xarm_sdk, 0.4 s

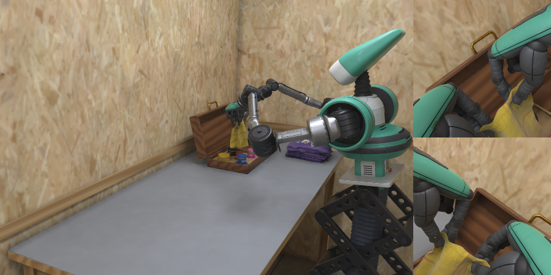R 626 -68 227, 5 27 -96, 90 41 16, 0, tips 18 43 123, 21 59 127, 8 54 125, -10 43 56, -22 41 51. L 614 5 225, 10 -25 -96, -97 20 -16, 0, tips 17 -37 125, 25 -51 126, 5 -46 125, -10 -43 56, -22 -42 51. Base. Camera -377 1721 690, 54 -80 -26, -82 -57 2
right.set_servo_cartesian([625.6, -67.6, 227.2, 170.3, -12.8, 116.9])
right.set_gripper_position(0)
right.move_thumb(18.5, 43.2, 123.3)
right.move_index(20.7, 59.0, 126.6)
right.move_middle(7.5, 54.0, 125.1)
right.move_ring(-10.0, 42.8, 56.2)
right.move_little(-21.7, 41.3, 51.3)
left.set_servo_cartesian([614.0, 4.6, 225.5, -170.7, -13.0, -103.8])
left.set_gripper_position(0)
left.move_thumb(17.3, -37.0, 125.1)
left.move_index(25.5, -50.7, 125.9)
left.move_middle(5.3, -46.4, 125.4)
left.move_ring(-10.0, -43.3, 55.6)
left.move_little(-21.9, -41.6, 50.7)
base.move(0.0, 0.0, 0.0)

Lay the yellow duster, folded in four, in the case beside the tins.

right.set_servo_cartesian([655.9, -109.5, 227.4, 169.8, -12.8, 117.0])
right.move_thumb(19.9, 73.1, 107.4)
right.move_index(19.7, 38.2, 118.2)
right.move_middle(4.7, 39.5, 117.1)
right.move_ring(-10.3, 43.2, 56.3)
right.move_little(-21.1, 40.9, 51.8)
left.set_servo_cartesian([644.6, -36.9, 225.0, -170.3, -12.7, -103.4])
left.move_thumb(16.6, -57.1, 117.4)
left.move_index(21.3, -39.5, 121.1)
left.move_middle(5.0, -38.6, 120.8)
left.move_ring(-10.1, -43.6, 55.4)
left.move_little(-21.5, -41.6, 50.7)
